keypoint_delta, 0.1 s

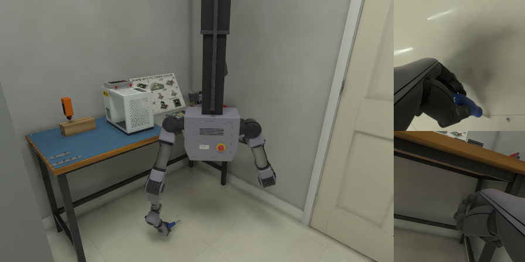R 246 800 1644, -59 79 16, -42 -47 78, 0, tips 33 78 95, 26 110 121, 5 40 64, -11 38 58, -27 36 55. L -195 1283 1320, 44 41 80, -4 -88 47, 18, tips 16 -28 124, 22 -59 126, 5 -62 125, -12 -43 56, -28 -40 51. Base. Camera 1353, 0 38 92, 100 -1 0

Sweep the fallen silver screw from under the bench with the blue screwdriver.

R500500500t500500500i500500500m500500500r500500500l500499501 L500497500501514493499488507t504466486i498518493m500517492r500500500l500500500
